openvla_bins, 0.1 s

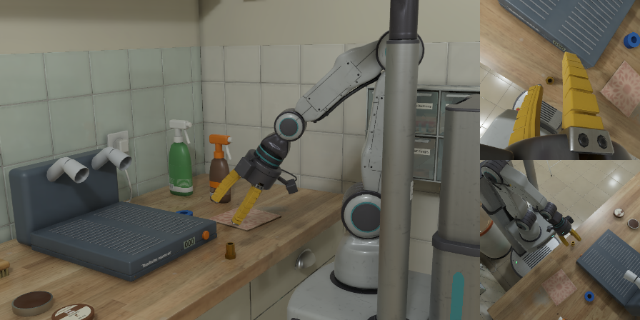R -21 116 1231, -53 79 31, -22 -48 85, 65. Camera 492, -2 -98 -22

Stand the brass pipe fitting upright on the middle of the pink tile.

128 134 129 128 128 128 162
